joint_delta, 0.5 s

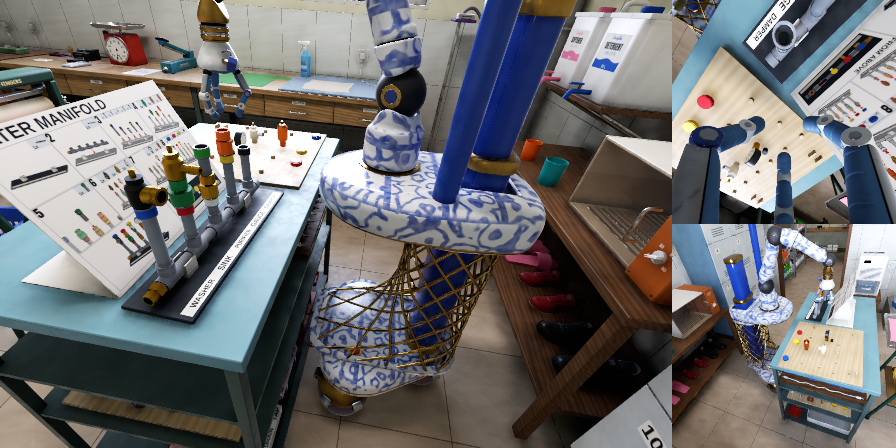R joints 25 17 32 107 -10 58 -3, 480 19 1007, 1 1 -100, 97 24 2, 50, tips 0 -33 146, 28 16 147, -28 16 147. Torso joints 523. Base. Camera 99 754 1235, 9 -81 -58, -99 -16 6

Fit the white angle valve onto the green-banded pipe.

R604579468457456474377501t500501500i501500500m500500500 B500500500
